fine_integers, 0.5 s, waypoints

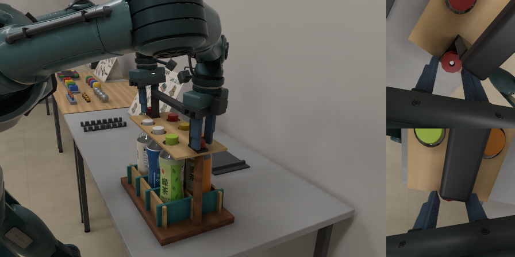R 446 -207 989, -3 6 -100, 91 42 0, 36. L 435 111 988, 2 -6 -100, -91 -42 0, 36. Base. Camera 107 -806 1262, 44 83 -33, 89 -46 2
44619,-20704,98872,-16606,-26021,-557,3643,43470,11125,98764,26186,-16723,786,3586,0,0,0

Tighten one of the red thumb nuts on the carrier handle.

44712,-20669,98848,-14821,-27037,-511,2543,43378,11070,98792,27280,-14935,877,2586,-6,-9,0
